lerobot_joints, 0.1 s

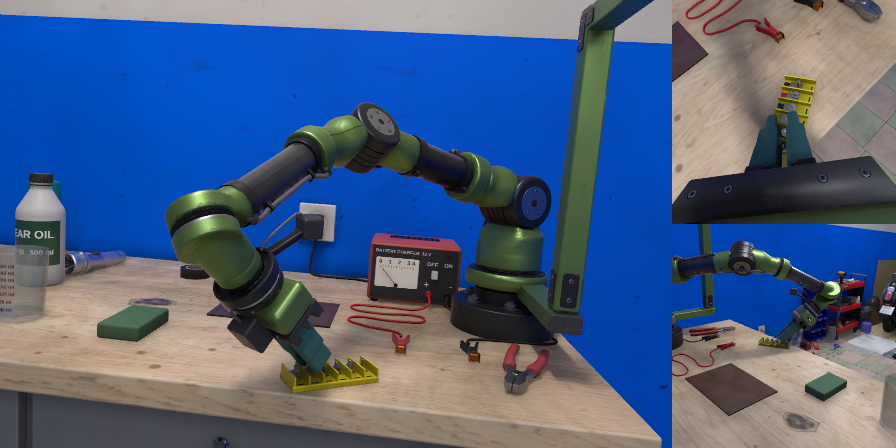R joints -33 72 42 54 -89 143 -43, 276 320 936, -41 -58 -71, -82 58 0, 12. Camera 192 920 1157, 11 -99 -11, -99 -12 7
{"j1.pos": -33.0, "j2.pos": 71.8, "j3.pos": 41.7, "j4.pos": 54.2, "j5.pos": -89.2, "j6.pos": 143.5, "j7.pos": -42.6, "grip.pos": 13}

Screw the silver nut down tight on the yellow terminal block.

{"j1.pos": -32.9, "j2.pos": 71.7, "j3.pos": 41.9, "j4.pos": 54.6, "j5.pos": -89.1, "j6.pos": 143.2, "j7.pos": -42.3, "grip.pos": 8}
